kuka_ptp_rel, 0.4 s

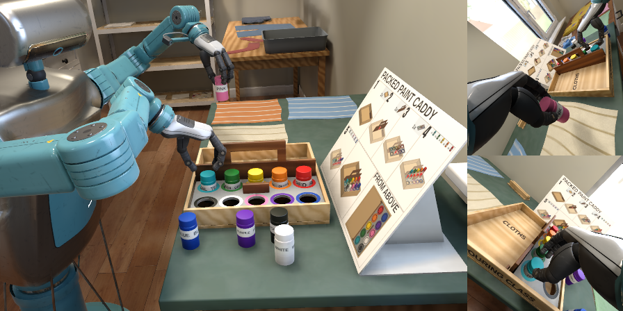R joints 116 14 -87 122 56 -90 99, 478 48 105, 10 13 -99, 97 19 12, 35, tips 15 21 124, 21 71 125, 4 72 125. L joints 135 97 -84 118 111 -73 -12, 456 382 212, 20 -8 -98, -79 58 -20, 29, tips 15 -23 124, 21 -67 125, 4 -67 125. Torso joints 136. Base. Camera 719 -767 518, -19 89 -42, 98 17 -7

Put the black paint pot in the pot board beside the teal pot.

R: PTP_REL {A1 1.29, A2 4.87, A3 2.78, A4 -4.59, A5 4.25, A6 1.46, A7 -6.63}
R: GRIP(40.7)
R: SET_thumb({thumb_x 0.1, thumb_y -2.5, thumb_z 0.0})
R: SET_index({index_x 0.1, index_y 3.9, index_z 0.0})
R: SET_middle({middle_x 0.5, middle_y 2.3, middle_z 0.0})
L: PTP_REL {A1 0.07, A2 -0.02, A3 0.09, A4 -0.02, A5 0.04, A6 -0.10, A7 0.04}
L: GRIP(14.6)
